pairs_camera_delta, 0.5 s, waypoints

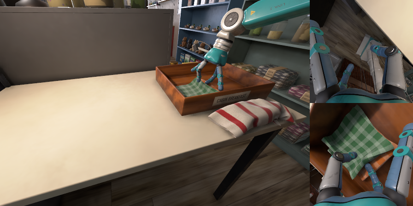R 204 -95 515, -31 83 47, 91 11 40, 30, tips 0 -22 123, 96 0 109, 0 22 123, -96 0 109. L -440 144 20, 1 81 59, -22 -57 79, 58, tips 0 35 123, 97 0 108, 0 -36 123, -96 0 108. Base. Head -31 35. Camera 289, 0 -81 -58

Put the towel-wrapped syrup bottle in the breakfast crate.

R: position x=+9 y=-4 z=+1 rotation rx=+0.4 ry=+0.2 rz=-0.4 grip=+1 thumb thumb_x=+0 thumb_y=+0 thumb_z=+0 index index_x=+0 index_y=+0 index_z=+0 middle middle_x=+0 middle_y=+0 middle_z=+0 ring ring_x=+0 ring_y=+0 ring_z=+0 | L: position x=+0 y=+0 z=+0 thumb thumb_x=+0 thumb_y=+0 thumb_z=+0 index index_x=-1 index_y=+0 index_z=+0 middle middle_x=+0 middle_y=+0 middle_z=+0 ring ring_x=+1 ring_y=+0 ring_z=+0 | base forward=+0 left=+0 turn_left=+0.0
